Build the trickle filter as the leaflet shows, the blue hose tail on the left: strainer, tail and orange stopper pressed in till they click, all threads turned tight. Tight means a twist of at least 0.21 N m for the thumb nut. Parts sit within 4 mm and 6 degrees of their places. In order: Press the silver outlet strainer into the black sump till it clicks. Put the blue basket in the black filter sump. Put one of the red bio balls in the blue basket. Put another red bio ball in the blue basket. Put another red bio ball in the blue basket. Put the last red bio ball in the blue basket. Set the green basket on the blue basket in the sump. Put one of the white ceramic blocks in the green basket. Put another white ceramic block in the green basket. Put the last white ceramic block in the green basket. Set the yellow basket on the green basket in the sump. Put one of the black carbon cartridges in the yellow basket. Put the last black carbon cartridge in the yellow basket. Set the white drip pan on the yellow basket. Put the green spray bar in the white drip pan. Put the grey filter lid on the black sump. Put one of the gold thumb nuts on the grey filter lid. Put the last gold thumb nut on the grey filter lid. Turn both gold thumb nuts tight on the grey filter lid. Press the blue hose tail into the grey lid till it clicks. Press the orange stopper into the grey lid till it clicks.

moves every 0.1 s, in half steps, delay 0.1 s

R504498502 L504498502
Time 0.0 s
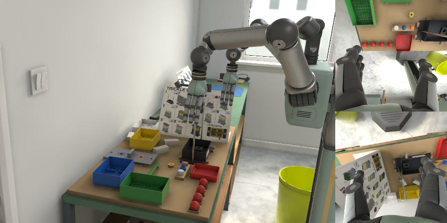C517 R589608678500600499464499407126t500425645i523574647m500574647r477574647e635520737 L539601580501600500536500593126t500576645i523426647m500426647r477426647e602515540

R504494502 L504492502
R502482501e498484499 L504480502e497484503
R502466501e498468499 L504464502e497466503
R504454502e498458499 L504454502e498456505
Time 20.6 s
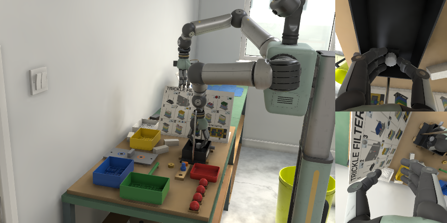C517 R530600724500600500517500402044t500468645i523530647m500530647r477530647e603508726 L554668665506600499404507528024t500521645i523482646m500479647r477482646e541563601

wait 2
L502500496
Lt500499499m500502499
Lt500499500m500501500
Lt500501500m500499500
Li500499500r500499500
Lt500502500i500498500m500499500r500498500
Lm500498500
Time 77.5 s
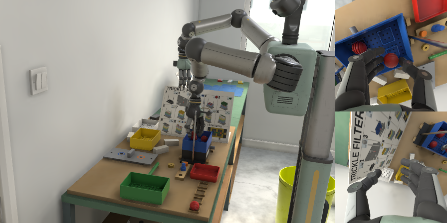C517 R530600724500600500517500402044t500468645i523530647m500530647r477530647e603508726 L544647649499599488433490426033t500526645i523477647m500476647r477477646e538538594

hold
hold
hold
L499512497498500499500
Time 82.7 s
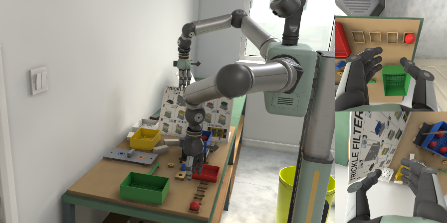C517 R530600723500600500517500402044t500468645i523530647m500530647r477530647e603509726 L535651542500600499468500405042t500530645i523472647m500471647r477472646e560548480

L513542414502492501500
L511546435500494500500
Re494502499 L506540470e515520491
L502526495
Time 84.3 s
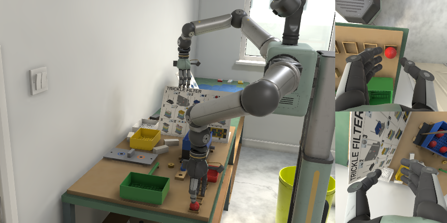C517 R530600723500600500517500402044t500468645i523530647m500530647r477530647e603509726 L537662529500600500472500404042t500530645i523472647m500471647r477472646e570555473

L500532500t500504500
L502536501m500498500
L502532501
L502522501
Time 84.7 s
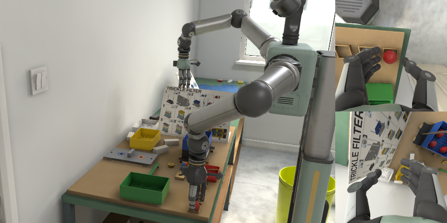C517 R530600723500600500517500402044t500468645i523530647m500530647r477530647e603509727 L537669529501600499472500404049t500534645i523467647m500467646r477467646e567556475

L503510499
hold
hold
L502498501
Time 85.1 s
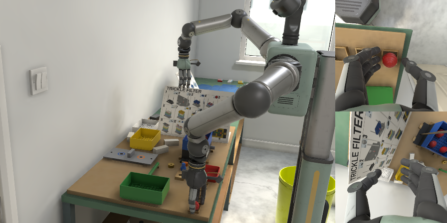C517 R530600723500600500517500402044t500468645i523530647m500530647r477530647e603509727 L537672529501600499472500404049t500534645i523467647m500467646r477467646e566557476

Lt500498500i500502500m500501500r500501500
Lt500495500i500505500m500505500r500504500
hold
Lt500495500i500505500m500505500r500504500
Lt500495500i500505500m500505500r500504500
Li500505500m500505500r500504500
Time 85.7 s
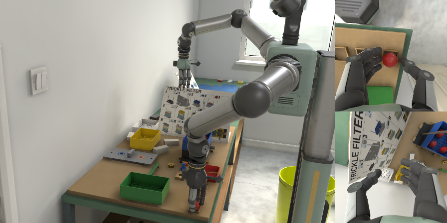C517 R530600723500600500517500402044t500468645i523530647m500530647r477530647e603509726 L537672529501600499472500404040t500529645i523472647m500472646r477471646e566557476

Lt500497500i500503500r500504500
Lt500497499m500501500r500501500
Lt500488496i500505498m500505498r500505499
Lt500480493i500509497m500510497r500508498
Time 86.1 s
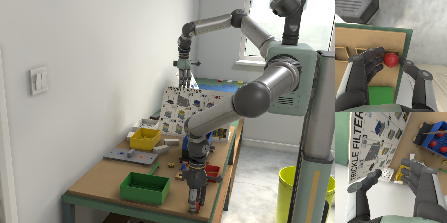C517 R530600723500600500517500402044t500468645i523530647m500530647r477530647e603509726 L537672529501600499472500404034t500526645i523476647m500475647r477474646e566557476

L502496501i500509497r500508498
L503484503t500487496i500506499m500514497r500506499
L504468511t500494499i500502501m500513498r500502500
L512462542497498501500t500497500i500498501m500512498r500498501
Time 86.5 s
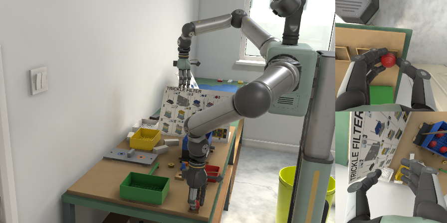C517 R530600723500600500517500402044t500468645i523530647m500530647r477530647e603509726 L537669529501600499472500404030t500519643i523484644m500470647r477482644e567556476

L523464578t500499500i500496501m500510498r500496501
L528468595496498500500t500500501i500496501m500509498
L530468602494496499500t500501500i500497501m500508498r500496501
L530468602495496502500t500501500i500498501m500507499
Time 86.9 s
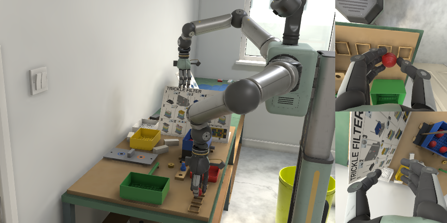C517 R530600723500600500517500402044t500468645i523530647m500530647r477530647e603509726 L542662545500600497473497404032t500522644i523481645m500472647r477479645e552555487

L530470601495498502500i500498501
L533470599496498500500t500499500m500504499r500498500
Re495500498 L533470599496498500500t500499500i500498500e421472631
L530470601496498500500e431452649
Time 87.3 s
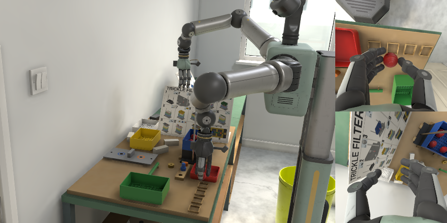C517 R530600723500600500517500402044t500468645i523530647m500530647r477530647e603509727 L548656567499600493475493403033t500525645i523479646m500474647r477477646e534553511

L529470600495498502500e446448649
L530470601496496500500e466450649
L531470599496496500500e483452643
L530468601497498501500r500499501e497456636
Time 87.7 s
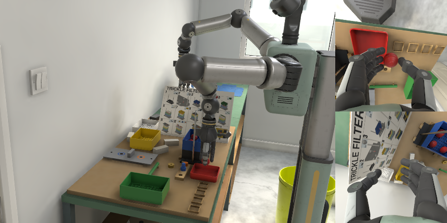C517 R530600723500600500517500402044t500468645i523530647m500530647r477530647e603509727 L554650588499599489477489403033t500525645i523478646m500475647r477476646e525542545

L529470598497498501500e510454627
L527470599496498500500t500499500e521462623
L522472599495498502500e529464613
L514474602e539462606
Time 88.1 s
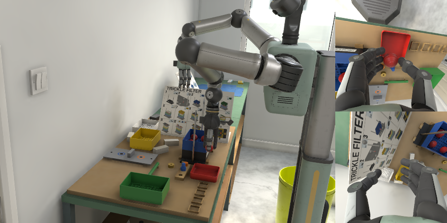C517 R530600723500600500517500402044t500468645i523530647m500530647r477530647e603509727 L560643610498599485479485404033t500525645i523478646m500475647r477475647e529533572

L504478602497498501500m500502500e540474594
L487486599497498503500
L472494599497498503500
L463508589497498501500
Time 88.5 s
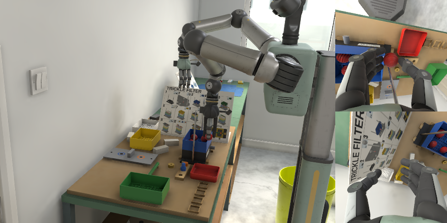C517 R530600724500600500517500402044t500468645i523530647m500530647r477530647e603508726 L559640633496598481480481404034t500526645i523478646m500474647r477475647e538530591

L465524576497498501500
L479532543
L492532514
L499520497
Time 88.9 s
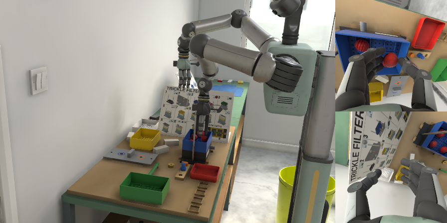C517 R530600724500600500517500402044t500468645i523530647m500530647r477530647e603508726 L553645647497598479482479404034t500526645i523478646m500474647r477475647e542536600

hold
hold
hold
hold
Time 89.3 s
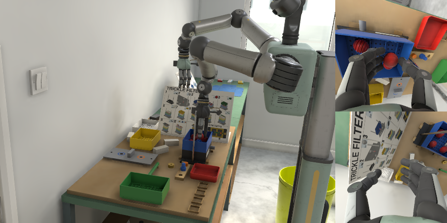C517 R530600723500600500517500402044t500468645i523530647m500530647r477530647e603508726 L553647646496598479482479404034t500526645i523478646m500474647r477475647e542537600

hold
L502498495
hold
hold
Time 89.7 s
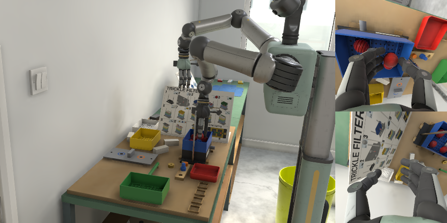C517 R530600724500600500517500402044t500468645i523530647m500530647r477530647e603508726 L553647646496598480482479404034t500526645i523478646m500474647r477475647e542537600

L502500496
hold
hold
L502510495
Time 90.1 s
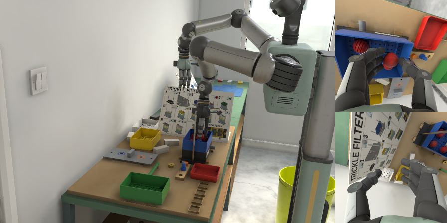C517 R530600724500600500517500402044t500468645i523530647m500530647r477530647e603508726 L553647646496598480482479404034t500526645i523478646m500474647r477475647e542537600

L504522491e506512511
L505530489497500501500e504516511
L505532489e499526506
L503530493e498524504
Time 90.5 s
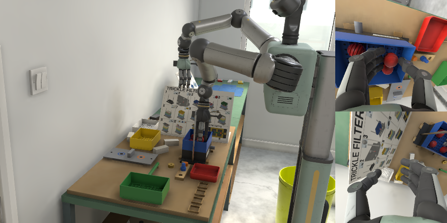C517 R530600723500600500517500402044t500468645i523530647m500530647r477530647e603508726 L554652645496598478482478404034t500526645i523478646m500474647r477475647e542539601

L502522495e502514505
L502510496502500501500
hold
hold
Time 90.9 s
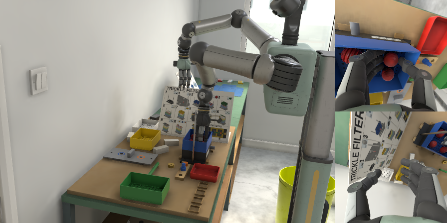C517 R530600724500600500517500402044t500468645i523530647m500530647r477530647e603509726 L554656644496598479482478404033t500526645i523478646m500475647r477475647e542542601

hold
Lt500499500m500501500
Lt500499500m500501500
Lt500501500i500499500m500499500r500499500
hold
Lt500502500i500498500m500498500r500498500
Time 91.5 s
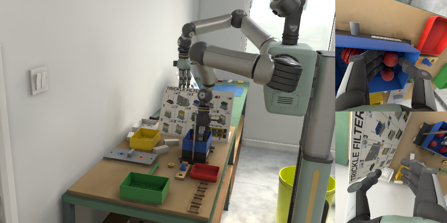C517 R530600724500600500517500402044t500468645i523530647m500530647r477530647e603509726 L554656644496598479482479404034t500526646i523478646m500474647r477475647e542542601

Lt500502500i500498500m500498500r500498500
Lt500505500i500495500m500497500r500496500
Lt500504500m500498500r500498500
L503500499t500502499
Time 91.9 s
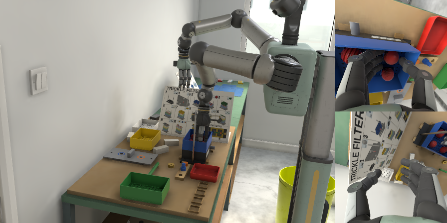C517 R530600724500600500517500402044t500468645i523530647m500530647r477530647e603509726 L554656644496598479482478404038t500528646i523475646m500472647r477472647e542542601

Li500498500m500500499
L501494498
L502486496
L500476500
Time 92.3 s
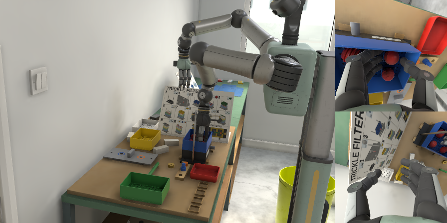C517 R530600724500600500517500402044t500468645i523530647m500530647r477530647e603509726 L554656644496598479482478404041t500530645i523472646m500471646r477471647e542541601

L498464504
L498462505
L498472504
L499482502
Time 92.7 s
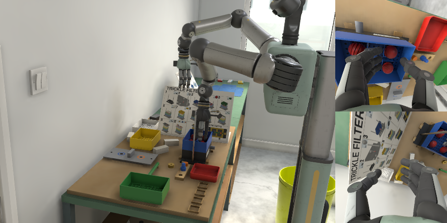C517 R530600723500600500517500402044t500468645i523530647m500530647r477530647e603509726 L553650645496598479482479404041t500530645i523472646m500471646r477471647e542538601

hold
hold
hold
L509484495t500504500i500496500m500496500r500497499
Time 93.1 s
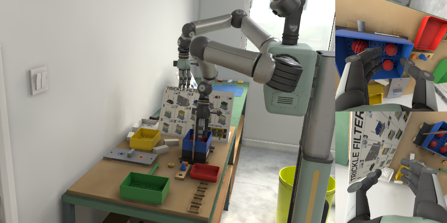C517 R530600724500600500517500402044t500468645i523530647m500530647r477530647e603509726 L553648646496598479482479404041t500530645i523472646m500471646r477471647e542537600

L518466488503500499500t500507500i500492500m500493500r500493499
L534450467505502498500t500511500i500489500m500490500r500490500
L543446440505502498500t500512500i500488500m500489500r500488500
L540464413505502498500t500513500i500488500m500488500r500488500e470468433
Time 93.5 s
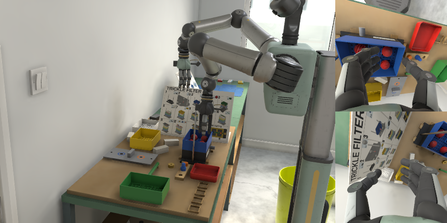C517 R530600724500600500517500402044t500468645i523530647m500530647r477530647e603509726 L559638639496598482481482404058t500539645i523462646m500462646r477462647e539530593

L530488397503500497500t500513500i500488500m500488500r500488500e466482424
L506502391503500497500t500513500i500488500m500488500r500488500e462494412
L478510396505502498500t500513500i500488500m500488500r500488500e466498402
L453512403505502498500t500513500i500488500m500488500r500488500
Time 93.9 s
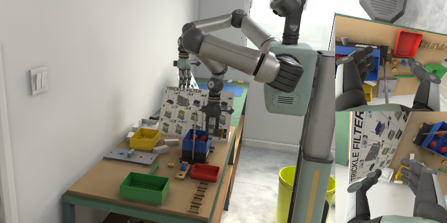C517 R530600723500600500517500402044t500468645i523530647m500530647r477530647e603508726 L560638617497599486480486403086t500552645i523448647m500448647r477448647e531528574

L435512413t500513500i500488500m500488500r500488500
L424510419503502499500t500514500i500488500m500488500r500488500
L419510425504502500500t500512500i500488500m500488500r500488500
L415510426504502500500t500512500i500490500m500490500r500490500
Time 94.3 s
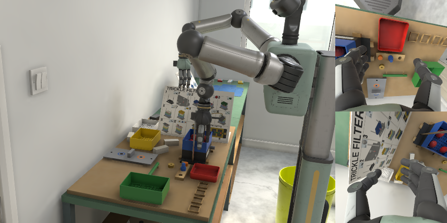C517 R530600723500600500517500402044t500468645i523530647m500530647r477530647e603508727 L546640602498599489478489403112t500565645i523435647m500436647r477435647e528528555

L414510427504502500500i500493500m500493500r500493500e507504405
L416510426504500500500m500496500
L416510426504500500500e513526410
L418512427504502500500e514534417
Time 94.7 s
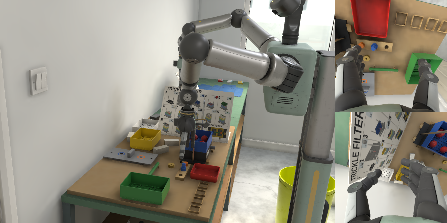C517 R530600723500600500517500402044t500468645i523530647m500530647r477530647e603509727 L525643584499600493477493403126t500575645i523426647m500426646r477426647e530531528

L417512429504502500500e516534428
L416510428504502500500e517534436
L417510429e514524452
L417510429504502502500e513522466
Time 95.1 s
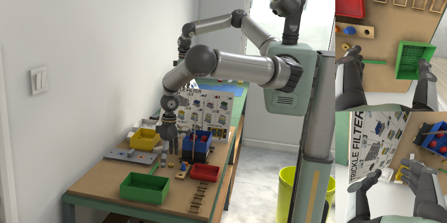C517 R530600723500600500517500402044t500468645i523530647m500530647r477530647e603508727 L507646569500600497476497403126t500575645i523426647m500426647r477426647e534538513

L419514430504502502500e509528474
L423522431504500502500e505528485
L429530438504500500500e496526498
L457534464502502501500
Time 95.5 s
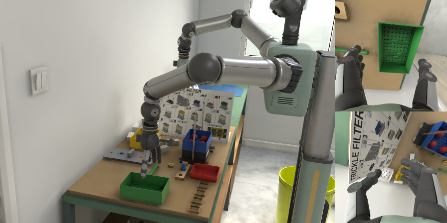C517 R530600723500600500517500402044t500468645i523530647m500530647r477530647e603509727 L491650556501600500476500403126t500575645i523426647m500426647r477426647e536542509

L486534487
L502522501
hold
hold
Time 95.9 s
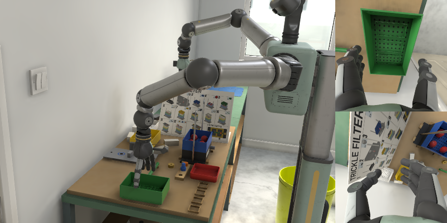C517 R530600723500600500517500402044t500468645i523530647m500530647r477530647e603508727 L488656553501600500475500403126t500575645i523426647m500426647r477426647e535546510

hold
hold
hold
L501498503
hold
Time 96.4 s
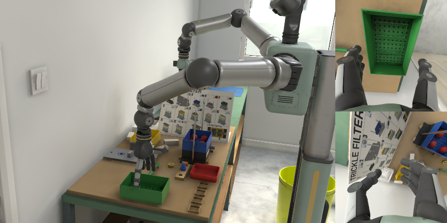C517 R530600723500600500517500402044t500468645i523530647m500530647r477530647e603508727 L488656553500600500475500403126t500575645i523426647m500426647r477426647e535546510

hold
hold
L504508500
L506518501
